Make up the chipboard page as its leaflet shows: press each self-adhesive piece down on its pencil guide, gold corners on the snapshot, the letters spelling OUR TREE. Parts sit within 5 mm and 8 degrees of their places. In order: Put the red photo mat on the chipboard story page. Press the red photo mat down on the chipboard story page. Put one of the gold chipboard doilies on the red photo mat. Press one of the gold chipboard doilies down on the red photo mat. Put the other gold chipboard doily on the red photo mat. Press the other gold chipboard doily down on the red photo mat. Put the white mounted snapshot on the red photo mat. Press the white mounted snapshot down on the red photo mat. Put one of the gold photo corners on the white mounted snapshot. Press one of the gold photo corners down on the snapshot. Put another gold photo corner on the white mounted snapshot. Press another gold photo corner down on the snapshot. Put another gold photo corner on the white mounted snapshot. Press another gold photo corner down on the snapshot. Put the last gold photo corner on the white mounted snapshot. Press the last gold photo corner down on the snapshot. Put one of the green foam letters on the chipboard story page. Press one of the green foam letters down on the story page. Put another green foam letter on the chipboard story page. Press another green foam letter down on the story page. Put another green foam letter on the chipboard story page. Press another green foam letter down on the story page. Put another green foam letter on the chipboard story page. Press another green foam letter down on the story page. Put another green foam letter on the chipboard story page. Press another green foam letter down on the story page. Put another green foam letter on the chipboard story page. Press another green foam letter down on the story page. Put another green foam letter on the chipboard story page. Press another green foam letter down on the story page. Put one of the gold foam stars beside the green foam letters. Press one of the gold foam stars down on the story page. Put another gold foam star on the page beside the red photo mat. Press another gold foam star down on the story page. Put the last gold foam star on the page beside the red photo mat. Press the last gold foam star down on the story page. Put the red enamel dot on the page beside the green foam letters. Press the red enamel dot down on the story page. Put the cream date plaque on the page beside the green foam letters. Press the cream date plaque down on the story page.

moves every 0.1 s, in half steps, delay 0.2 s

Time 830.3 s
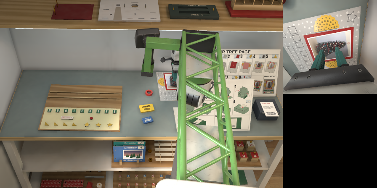C544 R569848650500600499493501600036e596758579

R498520501
R498540504
R497542503
R500528500
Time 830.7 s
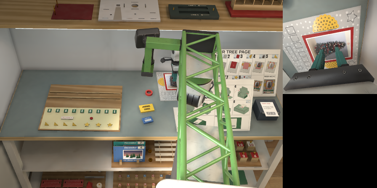C544 R569852650500600499493501600036e594761579

R500514500
hold
hold
R500484497500498500500
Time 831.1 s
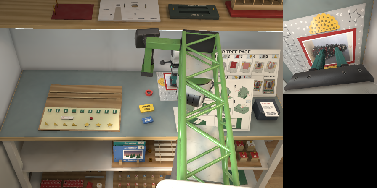C544 R569855650500600500494500600035e592762579

R492458494500496500496
R461448476500480500500
R424460451500462500500
R400478432500452500500
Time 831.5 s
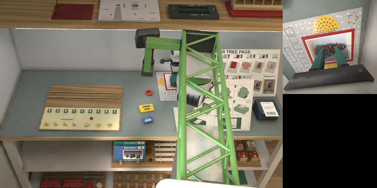C544 R565848648500600500487500599036e596757579

R388488424498446501500
R384496423498444501500
R384498423500442500500
R386496424500442500500
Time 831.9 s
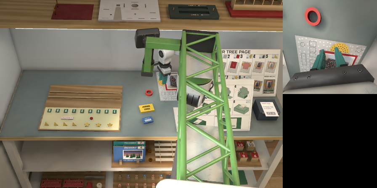C544 R543845634500600500452500587031e596753580

R383496424500444500500
R383496424498444501500
R384496423498444501500
R386496424500444500500
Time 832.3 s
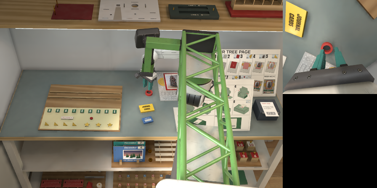C544 R518845618500600500420500560031e585751584

R384496423500444500500
R386496424500444500500
R386496424500444500500
R384496423500444500500
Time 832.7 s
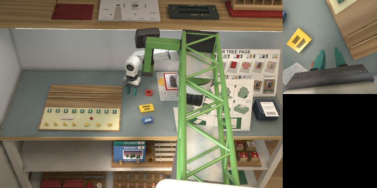C544 R494844602500600500403500523031e567751587

R384496423498444501500
R386496424498444501500
R387496426500444500500
R387496426500444500500
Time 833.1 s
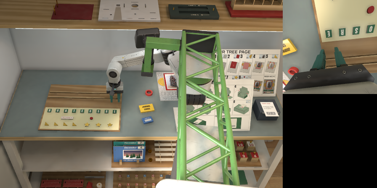C544 R469844586500600500402500482031e545752585

R392496429500448500500
R415498443500460500500
R439498460501472502500
R470498481501484502500
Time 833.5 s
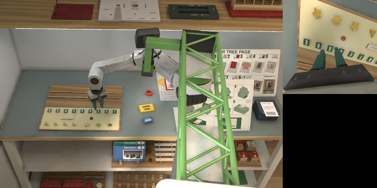C544 R447843572501600500415500448031e523754577

R489498493
hold
hold
hold
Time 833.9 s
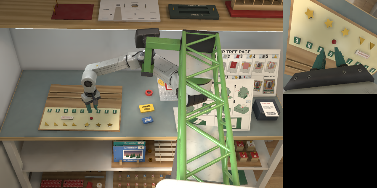C544 R443843570500600500419500442031e519754575

B499502500
B498507500
B495514500
B492521500
B490528499
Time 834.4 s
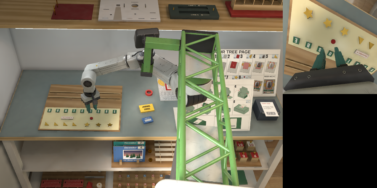C544 R441843569500600500418500442031e516754574

B489533499
B487538500
B485541500
B485542500
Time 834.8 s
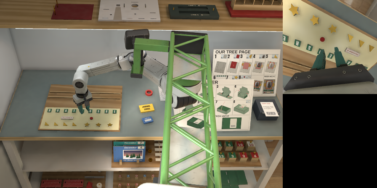C544 R428843566500600500418500442031e502754571

B485542500
B486541500
B487539500
B488535500
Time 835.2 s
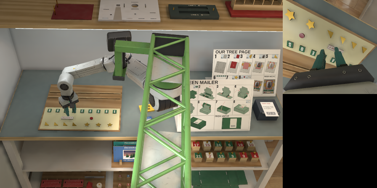C544 R409843561500600500418500442031e483754566

B489530500
B491524500
B494517500
B497509500
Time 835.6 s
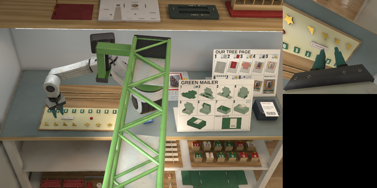C544 R394843558500600500418500442031e469754562

hold
hold
hold
hold
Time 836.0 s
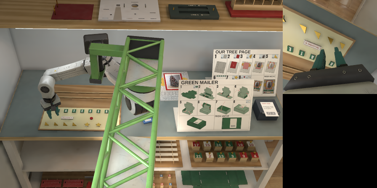C544 R390843557500600500418500442031e467754562

R470500481500486500500
R443502464500474500500
R441518461500474500500
R460530474500482500500
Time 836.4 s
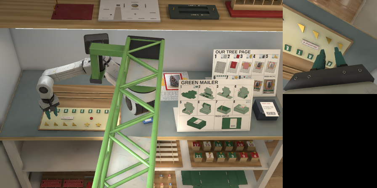C544 R384843553500600500424500435031e461755558

R480526486
hold
hold
R500500500
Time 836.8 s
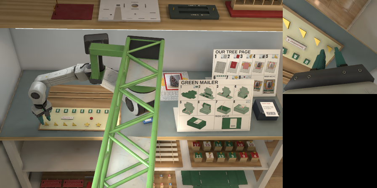C544 R379848550500600500429500429031e455758553

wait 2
R498514501
R498528504
R498532501
R500524500
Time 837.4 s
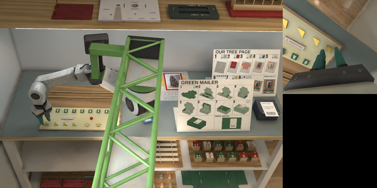C544 R379851550500600500429500429031e454760552

R500514500
hold
hold
R500498500500500500479
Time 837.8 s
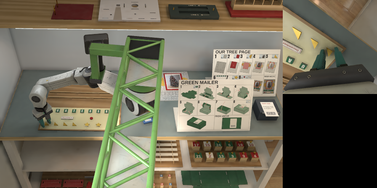C544 R379854550500600500429500429031e454762550

hold
hold
hold
hold
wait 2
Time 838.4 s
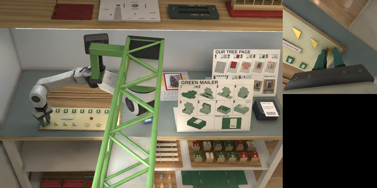C544 R379854550500600500429500429017e454762550

hold
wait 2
R502480499
R507462502500502500500
R539458522498510501500
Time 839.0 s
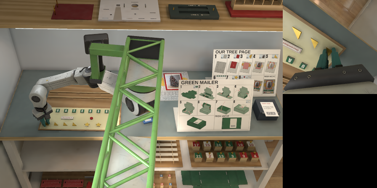C544 R379854550500600500429500429016e454761551

R577468545498520501500
R607482561498528501500
R618490565501532502500
R624496568501532502500
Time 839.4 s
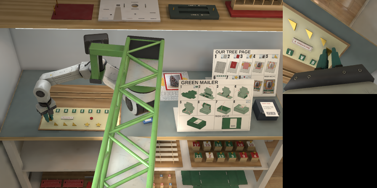C544 R390846557499600500423499437016e469755563

R625496570500532500500
R625496570498532501500
R624496568498532501500
R624496568500534500500
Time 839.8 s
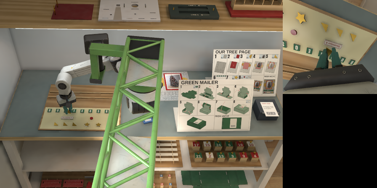C544 R415845571498600501410499456016e495752572

R624496568501534502500
R624496568501532502500
R625496570501532502500
R622496569502534499500
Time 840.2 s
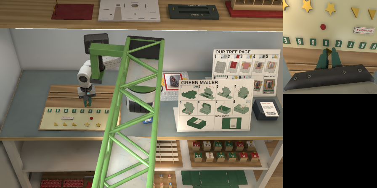C544 R442845585497600502402497479016e520749574

R624498568502534499500
R624498568501534502500
R625496570501534502500
R624496568503534500500
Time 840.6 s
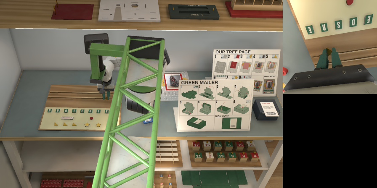C544 R468844599497600503400497503016e540747570

R624498568503534500500
R625498567503534500500
R625498567503534500500
R622498567503532500500
